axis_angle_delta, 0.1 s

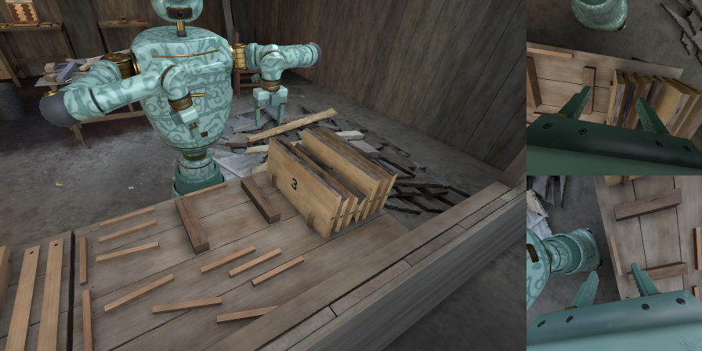R 399 -96 244, 2 23 -97, 100 -5 1, 59. L 435 166 261, 0 0 -100, 12 99 0, 80. Base. Camera 1138 -314 671, -66 44 -61, 53 85 3

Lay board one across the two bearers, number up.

right position: 0.2 0.6 -4.5; rotation: -1.00 0.06 0.01 9.6; gripper: 3.1
left position: 2.4 1.1 -0.1; rotation: -0.04 -0.02 -1.00 18.8; gripper: 6.5
base: 0.0 0.0 0.0
